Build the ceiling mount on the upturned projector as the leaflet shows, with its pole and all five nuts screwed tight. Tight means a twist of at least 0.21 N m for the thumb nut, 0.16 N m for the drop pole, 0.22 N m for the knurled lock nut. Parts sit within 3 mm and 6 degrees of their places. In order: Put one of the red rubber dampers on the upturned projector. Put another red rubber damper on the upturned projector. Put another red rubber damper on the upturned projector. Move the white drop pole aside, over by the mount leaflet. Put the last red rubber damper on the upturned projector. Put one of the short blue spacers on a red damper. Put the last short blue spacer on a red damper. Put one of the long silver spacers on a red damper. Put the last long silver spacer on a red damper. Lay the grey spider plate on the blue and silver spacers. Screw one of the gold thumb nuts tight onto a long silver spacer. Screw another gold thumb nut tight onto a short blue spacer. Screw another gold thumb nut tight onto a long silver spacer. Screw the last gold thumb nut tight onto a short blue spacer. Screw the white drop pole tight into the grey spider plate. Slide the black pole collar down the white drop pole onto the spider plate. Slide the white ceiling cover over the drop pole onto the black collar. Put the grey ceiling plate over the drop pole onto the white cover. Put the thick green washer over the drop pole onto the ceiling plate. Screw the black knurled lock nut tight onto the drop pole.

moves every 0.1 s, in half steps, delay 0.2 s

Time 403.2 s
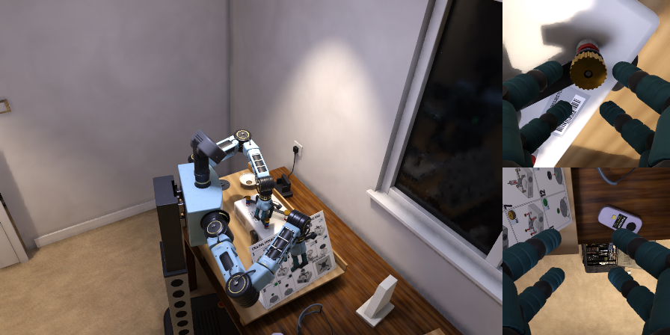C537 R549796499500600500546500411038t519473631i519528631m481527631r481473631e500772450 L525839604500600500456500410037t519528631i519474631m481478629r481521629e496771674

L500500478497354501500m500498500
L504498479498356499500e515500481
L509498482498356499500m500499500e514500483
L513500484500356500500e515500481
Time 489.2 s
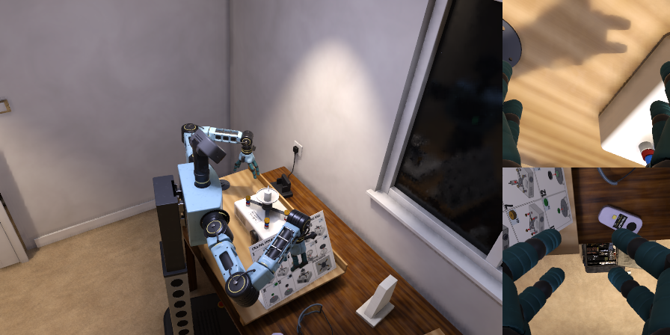C537 R549796500500600500546500411038t519473631i519528631m481527631r481473631e500772450 L500835694500600500586500450112t519566631i519434631m481435631r481566631e424775693

L356562558e405494440
L367564553e424496445
L400568539e450500463
L437566523
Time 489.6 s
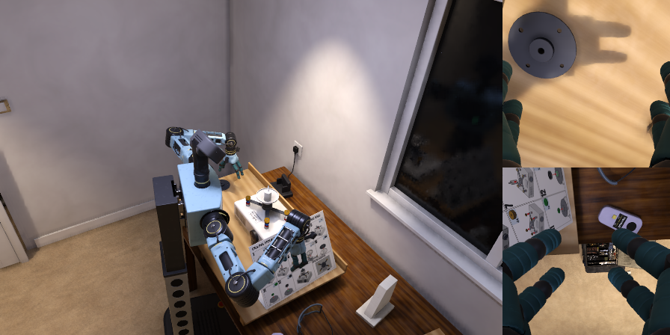C537 R549796500500600500546500411038t519473631i519528631m481527631r481473631e501772450 L478846705500600500586500450112t519566631i519434631m481435631r481566631e405775684

L471548512
hold
hold
hold
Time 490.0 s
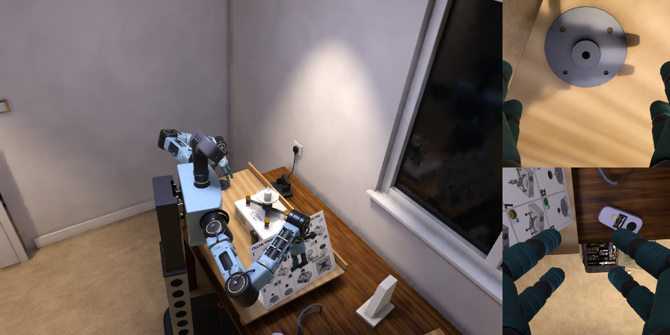C537 R549796500500600500546500411038t519473631i519528631m481527631r481473631e501772450 L465856711500600500586500450112t519566631i519434631m481435631r481566631e400775680

hold
hold
L498500499
L498510496t499488500i500512500m500512500r500488500
L495526489500502500500
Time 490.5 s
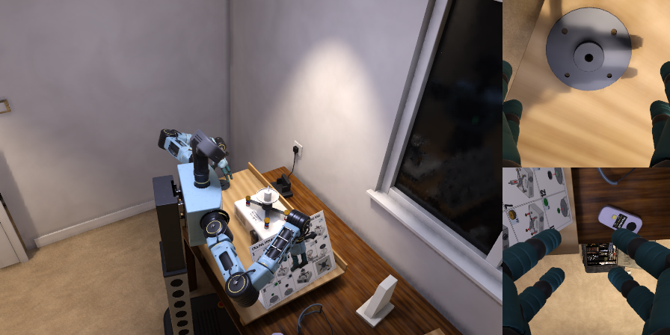C537 R549796500500600500546500411038t519473631i519528631m481527631r481473631e501772450 L464857711500600500586500450112t519566631i519434631m481435631r481566631e400775680

L494546484t500490500i500511500m500511500r500489500
L493562481t500490499i500510499m500511499r500490499
L494568484t500489500i500510500m500511500r500489500
Re501500498 L497564491t500489500i500511500m500512500r500489500e517510514
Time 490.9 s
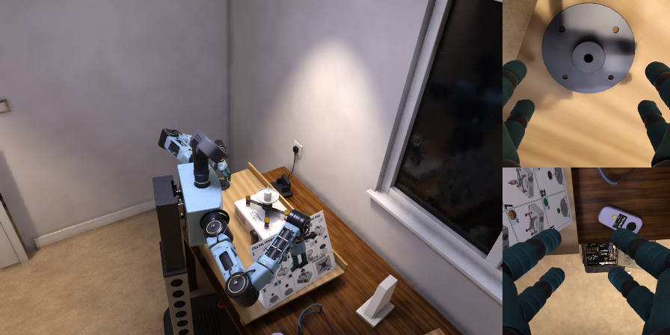C537 R549796500500600500546500411038t519473631i519528631m481527631r481473631e501772450 L464862709500600500586500449091t518553632i519446632m481447631r481554632e400775680

L496550495t500488500i500511500m500512500r500489500
Lt500489500i500511500m500512500r500489500
Lt500496500i500511500m500505500r500489500
Lt500495500i500505500m500505500r500495500
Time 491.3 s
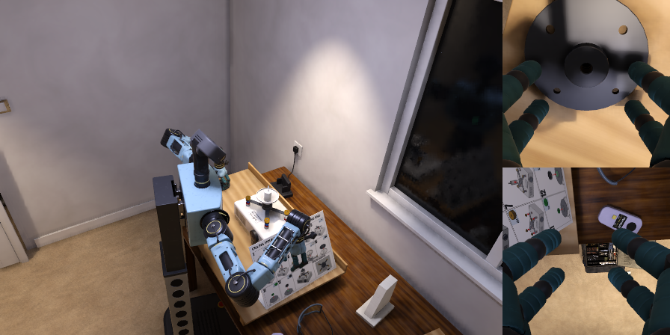C537 R549796500500600500546500411038t519473631i519528631m481527631r481473631e501772450 L463872708500600500586500449063t518538631i519459631m481461631r481541631e403776683

Li500505500m500504500r500495500
Lt500491499i500512498m500514498r500486498
Lt500483496i500526493m500527493r500473493
Lt500478493i500535487m500535487r500462486
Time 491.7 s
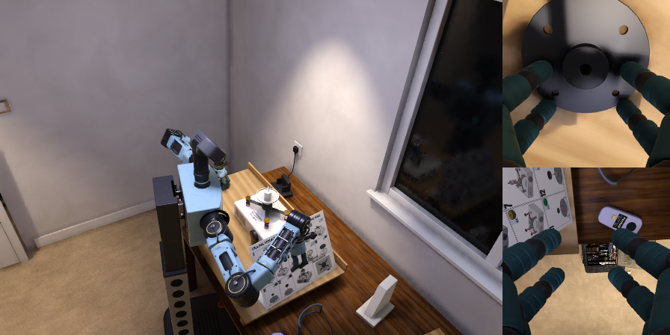C537 R549796500500600500546500411038t519473631i519528631m481527631r481473631e501772450 L463872708500600501586500449051t518533631i519466631m481466631r481535632e404776683

Lr500470487
Lt500483495i500522491m500520492r500479491
Lt500494500i500504501m500506500r500493500
Lt500496501i500499503m500505500r500494500
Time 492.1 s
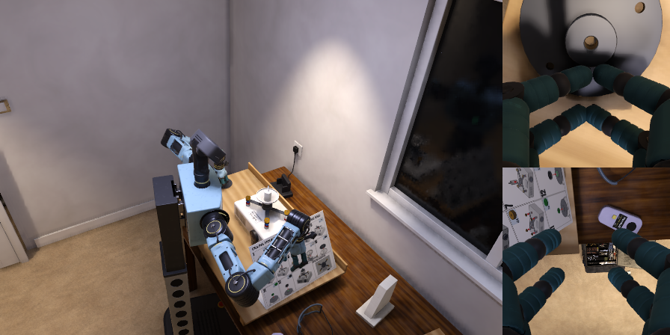C537 R549796500500600500546500411038t519473631i519528631m481527631r481473631e501772450 L463873708500600500586500449000t518512625i519499621m481494623r481506623e404776683

Lt500508505i500483508m500487506r500512506
Li500484507
Li500486506
Lm500495502
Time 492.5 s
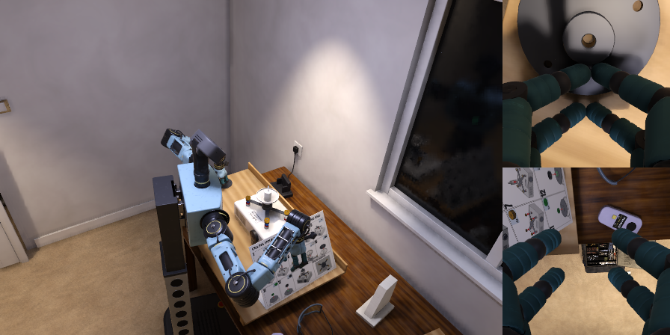C537 R549796500500600500546500411038t519473631i519528631m481527631r481473631e501772450 L463873708500600500586500449006t518514629i519492627m481490628r481510628e404776683

Lt500503501
Lt500503501
Lt500503501
Lt500503501i500498501
Lt500503501
Lt500503501i500497501
Lt500503501
hold
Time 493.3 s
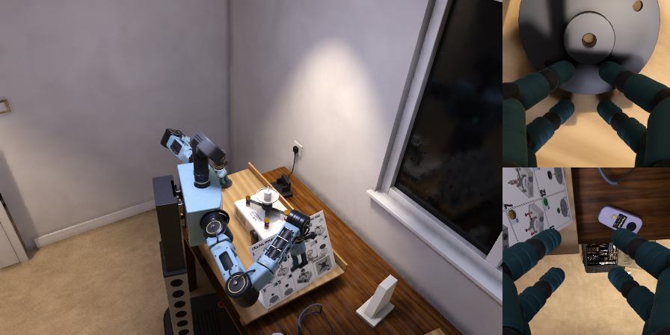C537 R549796500500600500546500411038t519473631i519528631m481527631r481473631e501772450 L463872708500600501586500449020t518518631i519482631m481482631r481518631e404776683

hold
L500500500
hold
Li500498500
hold
hold
Li500501500
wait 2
L498500499t501505500i500497500m500496500r500504500
Lt501517499i500487500m500487500r500514500
Lt500518499m500487500
Lt500515499
Lt500501500i500494500
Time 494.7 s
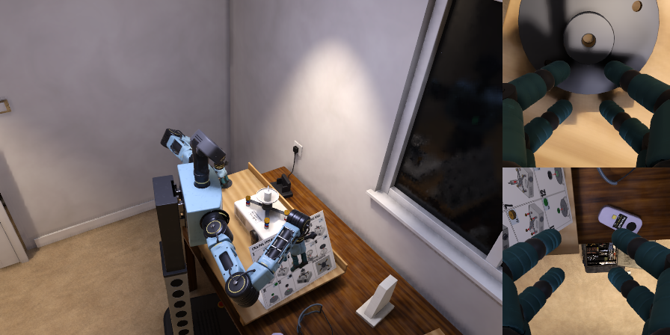C537 R549796500500600500546500411038t519473631i519528631m481527631r481473631e501772450 L463872708500600500586500449031t519525631i519478631m481478631r481522631e404776683

Lt500496501i500497500
Lt500494501i500499500
hold
Li500501500
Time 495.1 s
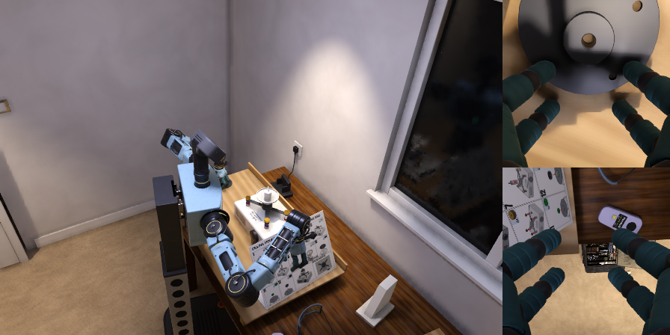C537 R549796500500600500546500411038t519473631i519528631m481527631r481473631e501772450 L463872708500600500586500449050t519535631i519468631m481469631r481531631e404776683

hold
L500498500t499499499
L501488503
L501472506
L502450508t500501500
L502434511
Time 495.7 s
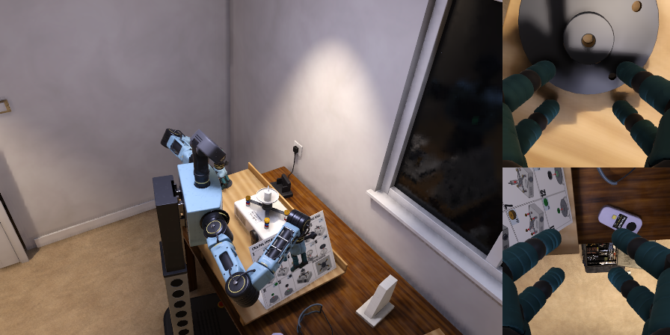C537 R549796500500600500546500411038t519473631i519528631m481527631r481473631e501772450 L463872708500600500586500449046t518531631i519468631m481468631r481531631e404776683

L504430512
L502438511e483500489
L502458508
hold
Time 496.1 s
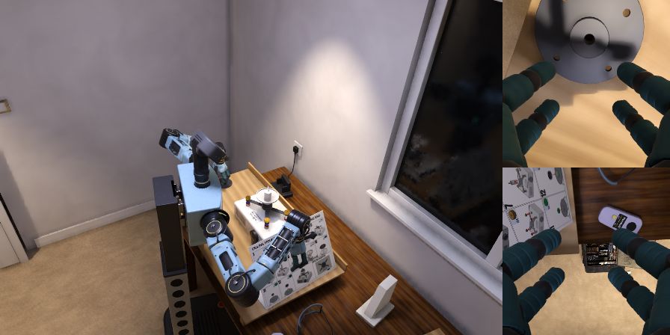C537 R549796500500600500546500411038t519473631i519528631m481527631r481473631e501772450 L464863710500600501586500449047t518532631i519468631m481468631r481531631e401775681

L499492502
hold
hold
hold
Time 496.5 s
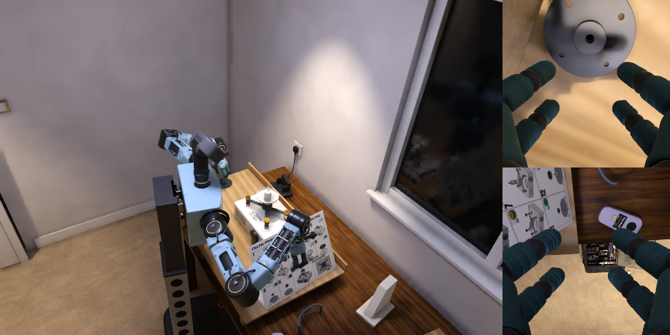C537 R549796500500600500546500411038t519473631i519528631m481527631r481473631e501772450 L464858711500600500586500449047t518532631i519468631m481468631r481531631e400775680

hold
hold
L499500497
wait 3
L508482510
L517470521498500499500
L521484526
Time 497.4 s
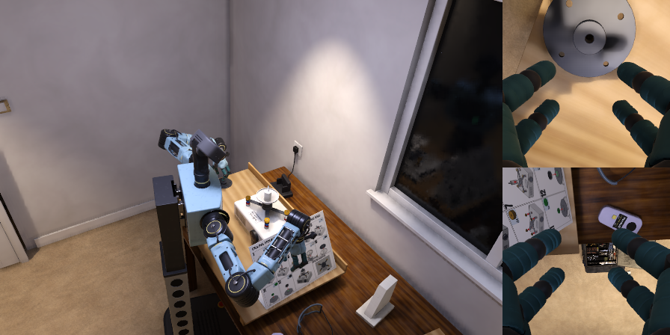C537 R549796500500600500546500411038t519473631i519528631m481527631r481473631e501772450 L465858711500600500586500449047t518532631i519468631m481468631r481531631e400775680

L517508521
L511518512
hold
hold
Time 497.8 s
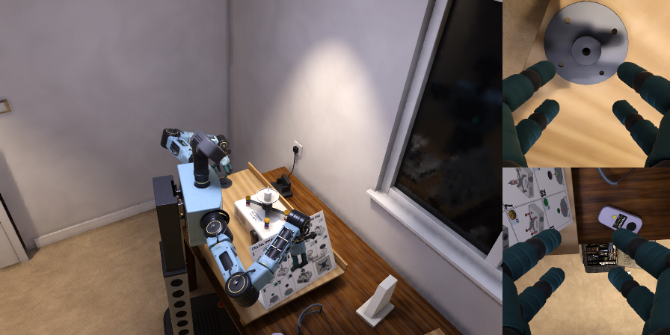C537 R549796500500600500546500411038t519473631i519528631m481527631r481473631e501772450 L468856715500600499586500449047t518532631i519468631m481468631r481531631e403775682

hold
hold
L494518494
L491536489503500499500
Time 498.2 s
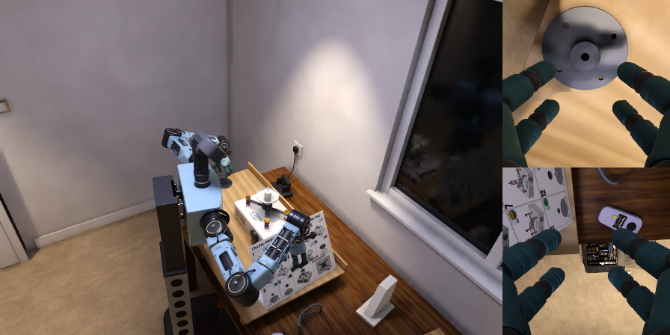C537 R549796500500600500546500411038t519473631i519528631m481527631r481473631e501772450 L468857715500600500586500449047t518532631i519468631m481468631r481531631e404776683

L490556486
Re500500500 L490566486e512508508
L492566490
L495558497
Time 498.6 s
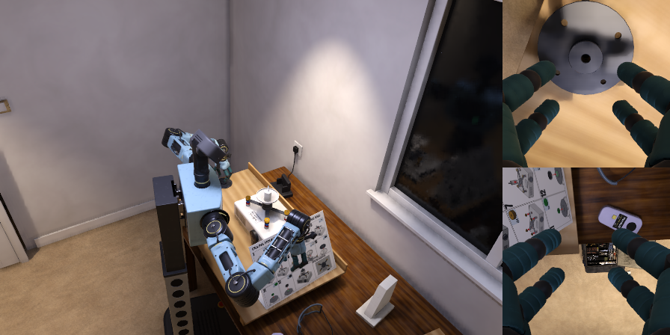C537 R549796500500600500546500411038t519473631i519528631m481527631r481473631e501772450 L467863713500600500586500449047t518532631i519468631m481468631r481531631e404775683

L497540498
hold
hold
hold
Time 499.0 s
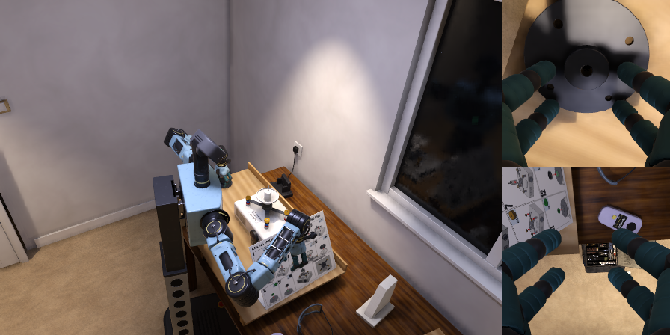C537 R549796500500600500546500411038t519473631i519528631m481527631r481473631e501772450 L467872713500600501586500449047t518532631i519468631m481468631r481531631e407777685

hold
hold
Lt500489500i500512500m500512500r500489500
Lt500488500
Lt500489500i500512500m500512500r500488500
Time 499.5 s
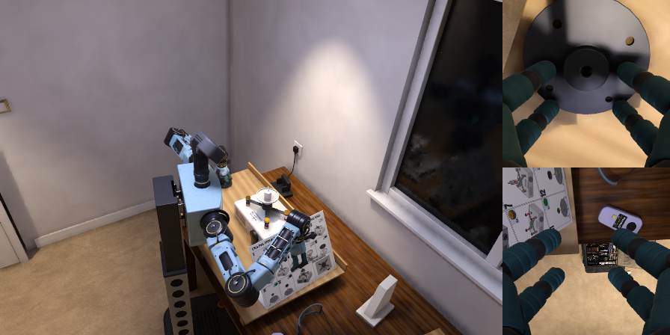C537 R549796500500600500546500411038t519473631i519528631m481527631r481473631e501772450 L467872713500600501586500449046t518531631i519469631m481468631r481531631e408777686

Lt500497499i500507498m500506499r500495499
Lt500488495i500521492m500517493r500484493
Lt500479491i500533484m500527486r500473486
Lt500478490i500534483m500526486r500474486
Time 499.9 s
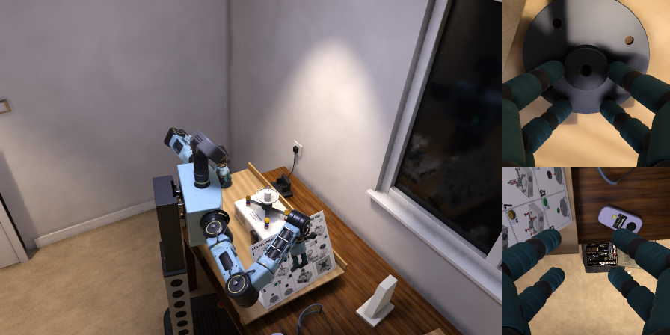C537 R549796500500600500546500411038t519473631i519528631m481527631r481473631e501772450 L467872713500600501586500449032t518524631i519476632m481480631r481519630e407777686

Lt500474490i500537482m500519490r500481490
Lm500515492r500485492
hold
Lt500476490i500536482r500485492
